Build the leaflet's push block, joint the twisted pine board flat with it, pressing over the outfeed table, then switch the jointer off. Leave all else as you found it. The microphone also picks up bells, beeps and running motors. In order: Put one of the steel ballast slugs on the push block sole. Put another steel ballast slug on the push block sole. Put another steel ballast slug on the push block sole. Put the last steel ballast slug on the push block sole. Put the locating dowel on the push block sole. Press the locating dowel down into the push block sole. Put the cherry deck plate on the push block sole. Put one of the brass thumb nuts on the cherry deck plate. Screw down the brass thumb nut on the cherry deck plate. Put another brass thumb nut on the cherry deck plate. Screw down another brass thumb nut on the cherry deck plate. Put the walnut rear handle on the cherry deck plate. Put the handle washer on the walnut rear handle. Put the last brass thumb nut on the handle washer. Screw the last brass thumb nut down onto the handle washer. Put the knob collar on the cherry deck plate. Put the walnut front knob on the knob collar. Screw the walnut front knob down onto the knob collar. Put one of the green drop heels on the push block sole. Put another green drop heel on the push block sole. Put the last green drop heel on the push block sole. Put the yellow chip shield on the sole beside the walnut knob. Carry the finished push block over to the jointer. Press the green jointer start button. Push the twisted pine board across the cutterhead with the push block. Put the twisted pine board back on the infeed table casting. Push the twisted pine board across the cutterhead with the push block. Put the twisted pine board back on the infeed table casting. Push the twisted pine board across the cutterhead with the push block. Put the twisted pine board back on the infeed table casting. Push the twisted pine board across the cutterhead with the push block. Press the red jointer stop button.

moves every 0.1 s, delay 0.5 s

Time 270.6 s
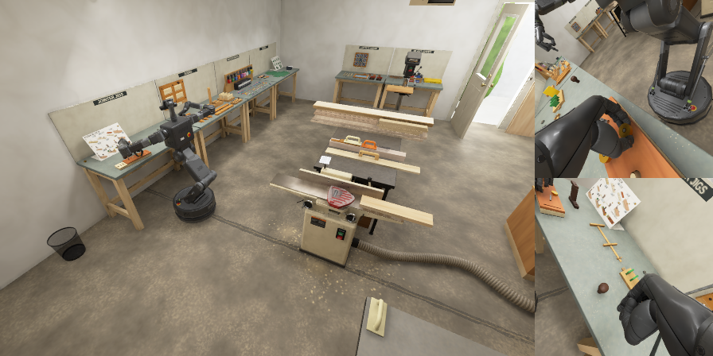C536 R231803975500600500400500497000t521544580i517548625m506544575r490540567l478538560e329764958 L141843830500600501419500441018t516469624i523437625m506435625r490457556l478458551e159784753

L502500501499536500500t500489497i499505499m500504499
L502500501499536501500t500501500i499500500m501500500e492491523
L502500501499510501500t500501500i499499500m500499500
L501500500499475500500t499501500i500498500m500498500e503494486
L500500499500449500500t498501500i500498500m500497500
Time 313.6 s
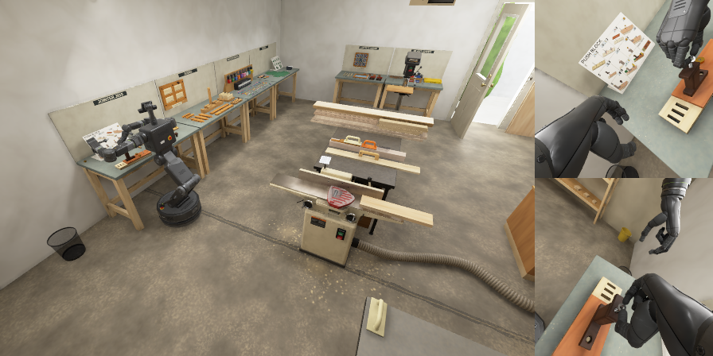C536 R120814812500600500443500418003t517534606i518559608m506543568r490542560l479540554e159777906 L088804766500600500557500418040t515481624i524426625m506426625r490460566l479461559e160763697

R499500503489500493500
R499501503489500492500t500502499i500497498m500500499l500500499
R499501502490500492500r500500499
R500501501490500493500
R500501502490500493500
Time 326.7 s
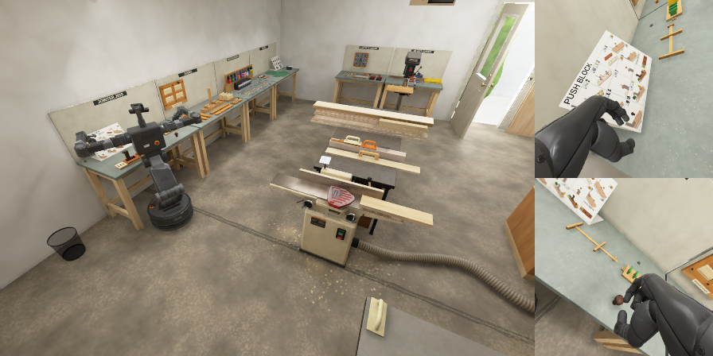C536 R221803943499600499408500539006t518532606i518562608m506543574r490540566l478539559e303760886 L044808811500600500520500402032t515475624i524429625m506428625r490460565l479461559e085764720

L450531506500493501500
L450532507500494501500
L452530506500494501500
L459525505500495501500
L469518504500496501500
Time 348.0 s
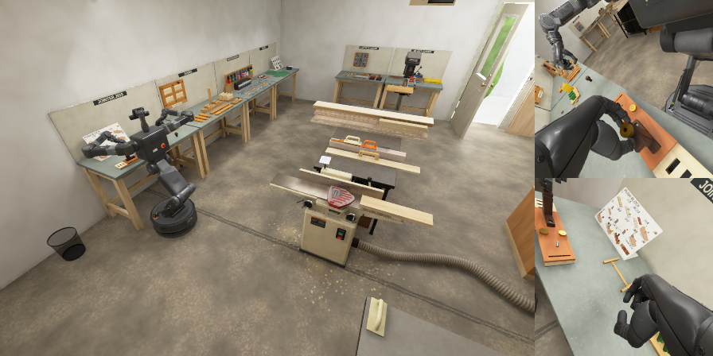C536 R181802917500600499400500497006t518532606i518562608m506543574r490540566l478539559e279760899 L119814812500600499431500428027t516475625i525433626m506432625r491460559l478459553e099768720

L500499500500458500500l500500502
L499501500500455500500r499500502
L498499501500450500500r499500502l500500501e493492538
L499499500501446500500r500500502l500500501
L499499500500443500500e496491560
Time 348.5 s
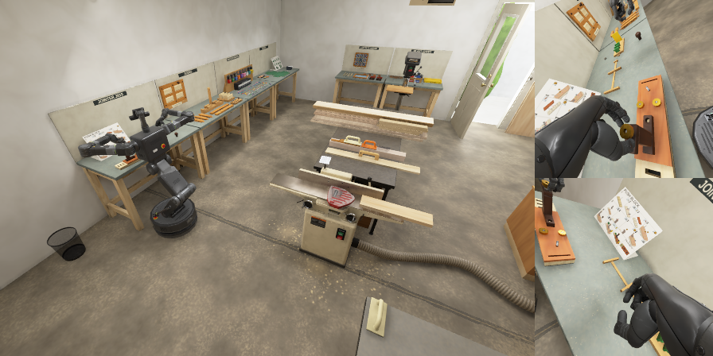C536 R182803917500600499400500498006t518532606i518562608m506543574r490540566l478539559e280761899 L120814812500600500501500400029t515476625i524431625m506432625r491460562l479461556e101758712

L499499500500440500500t500494500i500503501m500505500r500500501
L499499500499440500500i500504501e508481566
L500499499499449500500t500494500i500505500m500505500e514469554
L499498499499469501500t500499499i500507499m500500499
Lt501499499i500507499
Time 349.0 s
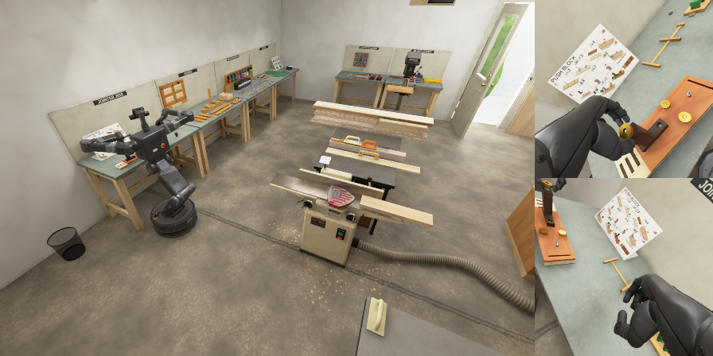C536 R182803917500600499400500497006t518532606i518562608m506543574r490540566l478539559e280760899 L120814812501600500573500431029t515476625i524431625m506432625r490460565l478461559e099754726

L499500498t501497499i500501500m500502499
Lt501489498i499503499m500506499r500500499
L500500498499502500500t501484496i498505498m500508498r500500497l501499498
L500500499500518500500t501482496i498506498l501499497e499496487
L499500499500540499500t501481495i498507498m500508497r500500497
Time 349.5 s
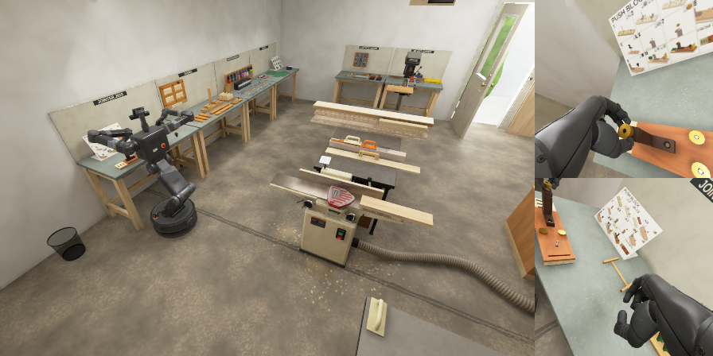C536 R182803917500600499400500497006t518532606i518562608m506543574r490540566l478539559e280760899 L120813813499600501599500511022t514473625i524436626m506434626r490460566l478461559e103745751

L499499498500555499500t501480494i499509497m499509496r500500497l501500498
L499499498500559500500t501479493m499510496r500500497l501500498e496506438
L499500498501559500500t501477492i499510497m499511496r500500497l500500498
L499500499501557500500r500500497l500500498e505506445
L499499499501552500500l500500498e507501456
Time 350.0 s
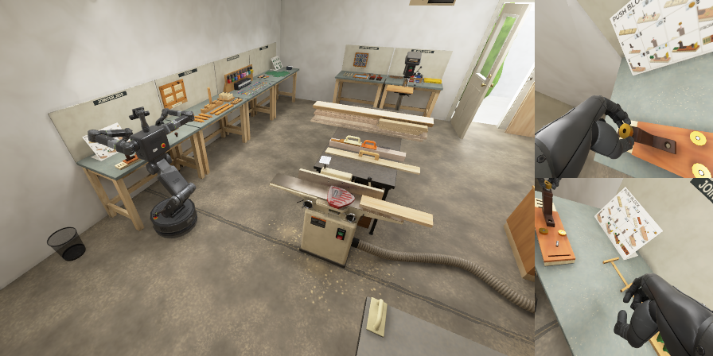C536 R182803917500600499400500497006t518532606i518562608m506543574r490540566l478539559e280760899 L120814812499600500600501509020t515471625i524437625m506436625r490460564l479461558e103745750

L498499499501545500500r500499497l500499498
L498500499500540499500
L498500500500538499500
L498499500501537500500t499479492r500499499l500499499
L498499500501537499500e495524501
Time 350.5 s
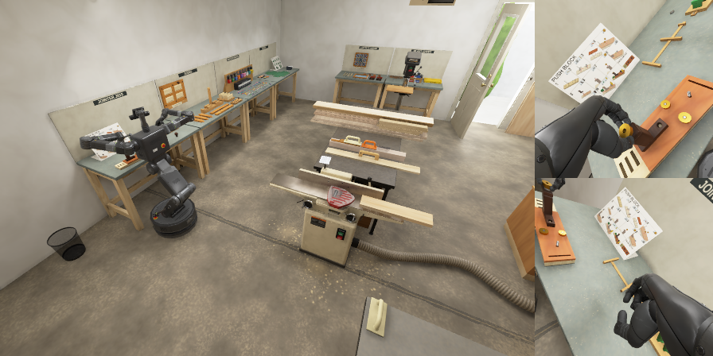C536 R182803917500600499400500497006t518532606i518562608m506543574r490540566l478539559e280760899 L120814812500600499559499419018t515470625i524437625m505436625r490460560l479460554e101747722

L498499501501539499500e490541507
L498499501500545499500t499478493r499499499e489551515
L498499500500551499500
L498500501500556499500
L498499501500558499500t499484496i498507498m500508497
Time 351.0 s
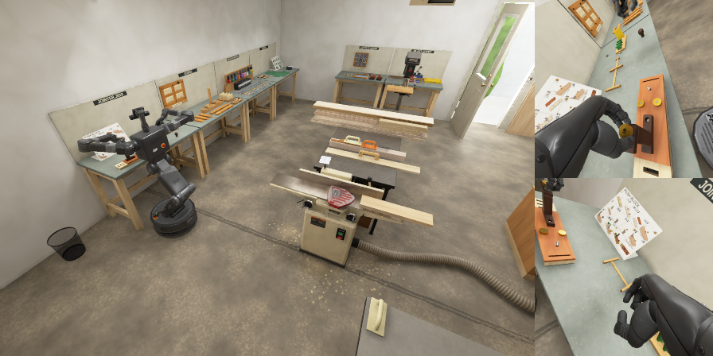C536 R182803917500600499400500497006t518532606i518562608m506543574r490540566l478539559e280760899 L120814812499600499491499400018t515470624i524438625m505436625r490459557l478459552e103749713

L499499501500559499500t500496499i499502499m500502499
L499499501500549499500t500501500i500499500m500499500
L500499501499510499500t500501500m500499500e500499511
L500499500499469500500t499501500i500499500m500498500
L500499498499446500500t499502499i500498500m500497500
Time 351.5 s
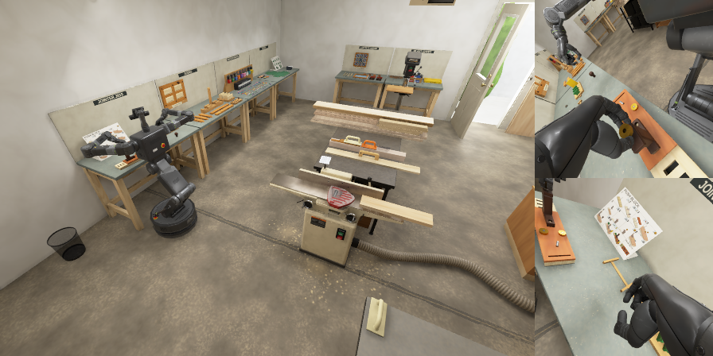C536 R182803917500600499400500497006t518532606i518562608m506543574r490540566l478539559e280759899 L120814812499600500422499437018t515470624i524438625m505436625r490458556l478459551e098767722

L500499497500442500500t500504499i500497499m500496500e505491451
L500499499501445500500t500503499i500497499
L501499500501448500500t500502500e508476466
L501498501501453499500r500501502l500501501
L500498500501457499500t500499501l500501504
